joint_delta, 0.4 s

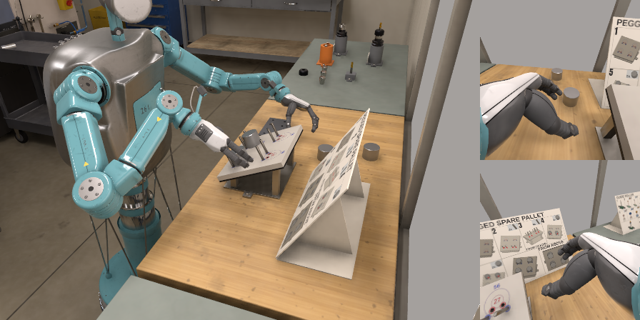R joints 47 48 -38 140 20 -98 119, 494 -207 1077, 54 46 -70, 65 -76 0, 72, tips 15 3 124, 21 91 125, 4 91 125. L joints 39 38 -28 92 51 -49 54, 612 209 950, 19 -68 -71, -96 -27 0, 72, tips 15 -3 124, 21 -90 126, 4 -91 125. Torso joints 322. Base. Camera 736 -1069 1620, -23 81 -53, 97 26 -3

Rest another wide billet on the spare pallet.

R500500500500500499499499t500500500i500500500m500500500 L500500500501499500501501i500499500m500500500 B523614387
